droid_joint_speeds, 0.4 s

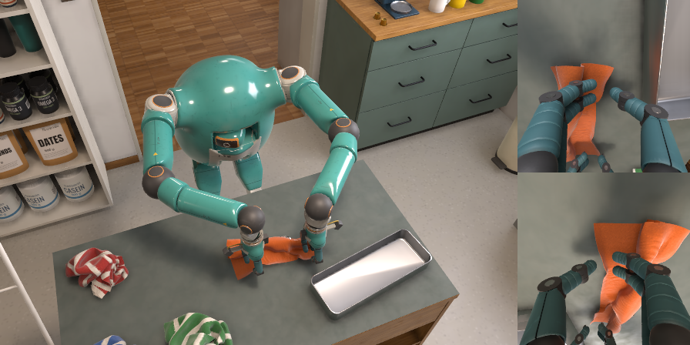R joints 116 41 -73 64 94 -95 -136, 620 -89 903, -2 1 -100, -100 -8 2, 22, tips 0 -19 144, 12 20 146, -12 20 146. L joints 120 38 -81 56 -81 91 42, 640 89 903, -1 1 -100, 100 -3 -1, 18, tips 0 17 144, 12 -18 146, -12 -18 146. Torso joints 383. Base. Camera 1274 -280 2101, -62 20 -76, 32 95 -1

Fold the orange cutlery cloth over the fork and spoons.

[-0.06, -0.01, -0.04, 0.02, -0.03, 0.09, 0.01, 0.80, 0.000, -0.011, 0.005, 0.000, 0.003, 0.003, 0.000, 0.003, 0.003, -0.08, -0.01, -0.02, 0.03, -0.04, -0.08, 0.01, 0.84, 0.000, 0.005, 0.002, 0.000, -0.003, 0.003, 0.000, -0.004, 0.001, -0.002, 0.000, 0.000, 0.000]
